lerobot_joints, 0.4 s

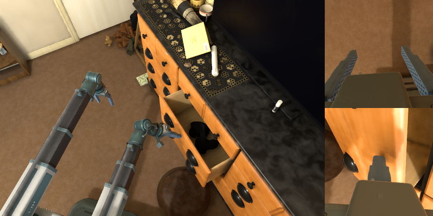R joints 1 80 69 -41 -73 -19, 669 -326 613, 29 -63 -72, 30 -65 70, 0. L joints 0 147 196 0 -90 0, 793 171 546, 0 0 -100, 0 -100 0, 80. Torso joints 295. Camera 177 -456 1755, 48 20 -86, 30 -95 -5
{"right_j1.pos": 0.6, "right_j2.pos": 79.5, "right_j3.pos": 69.5, "right_j4.pos": -41.2, "right_j5.pos": -72.7, "right_j6.pos": -19.0, "right_grip.pos": 0, "left_j1.pos": 0.0, "left_j2.pos": 146.6, "left_j3.pos": 195.9, "left_j4.pos": 0.0, "left_j5.pos": -90.0, "left_j6.pos": 0.0, "left_grip.pos": 100, "t1.pos": 294.9}

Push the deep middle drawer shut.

{"right_j1.pos": 6.8, "right_j2.pos": 114.7, "right_j3.pos": 104.9, "right_j4.pos": -39.7, "right_j5.pos": -68.6, "right_j6.pos": -23.9, "right_grip.pos": 0, "left_j1.pos": 0.0, "left_j2.pos": 146.7, "left_j3.pos": 196.0, "left_j4.pos": 0.0, "left_j5.pos": -90.1, "left_j6.pos": 0.0, "left_grip.pos": 100, "t1.pos": 294.7}
